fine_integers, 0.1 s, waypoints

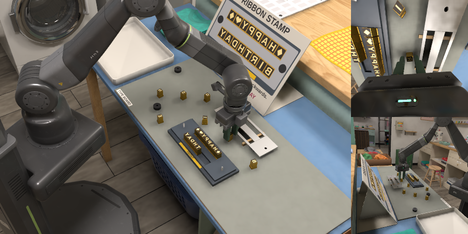R 378 -480 41, 0 0 -100, 96 -27 0, 26. Base. Camera -471 -849 1072, 57 39 -72, 56 -83 -1
37784,-47960,4110,-24982,-19023,-20,2615,0,0,0

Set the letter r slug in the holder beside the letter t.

37831,-48019,3943,-25002,-19038,-18,15,4,23,1
